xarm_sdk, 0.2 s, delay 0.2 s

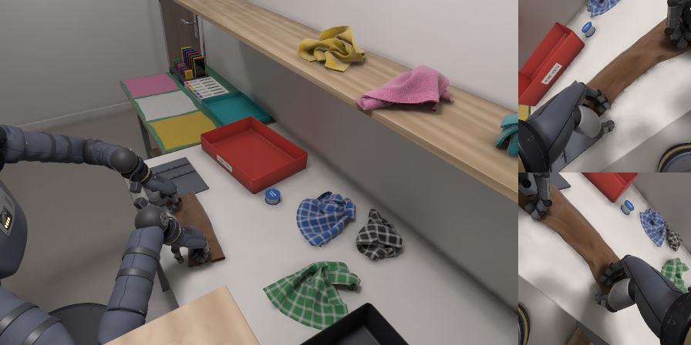R 502 -144 819, -14 -2 -99, 95 27 -14, 23, tips 15 28 124, 20 65 125, 4 66 125, -12 66 122, -27 68 110. L 484 64 818, -13 -1 -99, -99 3 13, 23, tips 15 -28 125, 24 -65 125, 6 -66 125, -10 -41 66, -21 -39 60. Base. Camera 429 -760 1588, 33 71 -62, 91 -42 1
right.set_servo_cartesian([502.4, -144.4, 818.7, -172.0, -1.2, 105.7])
right.set_gripper_position(203)
right.move_thumb(15.0, 27.6, 124.1)
right.move_index(20.5, 65.4, 125.0)
right.move_middle(3.8, 65.6, 125.3)
right.move_ring(-12.5, 66.4, 121.8)
right.move_little(-27.5, 68.0, 109.6)
left.set_servo_cartesian([483.8, 64.2, 818.4, 172.5, -1.0, -91.6])
left.set_gripper_position(203)
left.move_thumb(15.1, -27.6, 124.6)
left.move_index(23.9, -65.4, 125.0)
left.move_middle(5.9, -65.7, 124.9)
left.move_ring(-9.8, -40.6, 66.0)
left.move_little(-21.4, -39.0, 59.5)
base.move(0.0, 0.0, 0.0)

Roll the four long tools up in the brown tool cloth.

right.set_servo_cartesian([493.6, -145.9, 818.5, -171.9, -1.3, 105.7])
right.set_gripper_position(200)
right.move_thumb(15.1, 27.3, 124.1)
right.move_middle(3.8, 65.7, 125.4)
right.move_little(-28.1, 67.9, 109.6)
left.set_servo_cartesian([474.4, 63.6, 818.0, 172.4, -1.0, -91.6])
left.move_thumb(15.0, -27.7, 124.6)
left.move_ring(-9.9, -40.4, 65.5)
left.move_little(-21.2, -39.1, 59.6)
